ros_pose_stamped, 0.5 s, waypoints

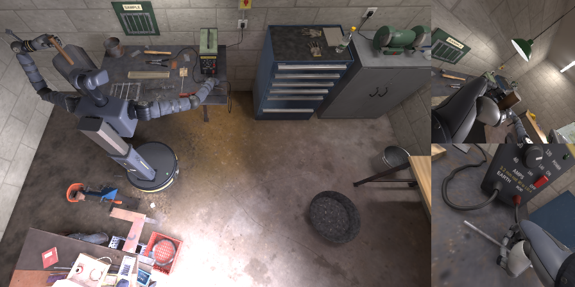R 615 -585 796, 0 0 -100, 99 -13 0, 0, tips 17 36 106, 19 54 107, 7 44 66, -10 41 59, -22 41 54. L 331 313 1419, -29 -96 0, -96 29 0, 21, tips 15 -28 124, 21 -65 125, 5 -65 125, -13 -64 122, -27 -61 109. Base. Camera -596 -772 2280, 41 6 -91, 12 -99 -1
right_pose: {position: {x: 0.6149, y: -0.5852, z: 0.7957}, orientation: {x: 0.751, y: 0.660, z: 0.002, w: 0.001}}
right_gripper: {position: 0.0000}
right_thumb: {thumb_x: 0.0173, thumb_y: 0.0357, thumb_z: 0.1062}
right_index: {index_x: 0.0189, index_y: 0.0542, index_z: 0.1074}
right_middle: {middle_x: 0.0067, middle_y: 0.0443, middle_z: 0.0661}
right_ring: {ring_x: -0.0104, ring_y: 0.0414, ring_z: 0.0591}
right_little: {little_x: -0.0219, little_y: 0.0412, little_z: 0.0536}
left_pose: {position: {x: 0.3314, y: 0.3132, z: 1.4195}, orientation: {x: 0.423, y: -0.568, z: 0.422, w: 0.566}}
left_gripper: {position: 0.0215}
left_thumb: {thumb_x: 0.0150, thumb_y: -0.0283, thumb_z: 0.1241}
left_index: {index_x: 0.0212, index_y: -0.0646, index_z: 0.1252}
left_middle: {middle_x: 0.0046, middle_y: -0.0649, middle_z: 0.1253}
left_ring: {ring_x: -0.0131, ring_y: -0.0644, ring_z: 0.1217}
left_little: {little_x: -0.0275, little_y: -0.0612, little_z: 0.1091}
base: {forward: 0.0000, left: 0.0000, turn_left: 0.000}

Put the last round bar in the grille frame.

right_pose: {position: {x: 0.6115, y: -0.5876, z: 0.7985}, orientation: {x: 0.752, y: 0.660, z: 0.002, w: 0.000}}
right_thumb: {thumb_x: 0.0173, thumb_y: 0.0382, thumb_z: 0.1053}
right_index: {index_x: 0.0190, index_y: 0.0519, index_z: 0.1065}
right_ring: {ring_x: -0.0106, ring_y: 0.0416, ring_z: 0.0589}
right_little: {little_x: -0.0215, little_y: 0.0411, little_z: 0.0534}
left_pose: {position: {x: 0.3314, y: 0.3124, z: 1.4202}, orientation: {x: 0.423, y: -0.568, z: 0.422, w: 0.566}}
left_gripper: {position: 0.0064}
left_thumb: {thumb_x: 0.0200, thumb_y: -0.0643, thumb_z: 0.1081}
left_index: {index_x: 0.0198, index_y: -0.0436, index_z: 0.1171}
left_middle: {middle_x: 0.0043, middle_y: -0.0543, middle_z: 0.1211}
left_ring: {ring_x: -0.0126, ring_y: -0.0586, ring_z: 0.1198}
left_little: {little_x: -0.0273, little_y: -0.0620, little_z: 0.1091}
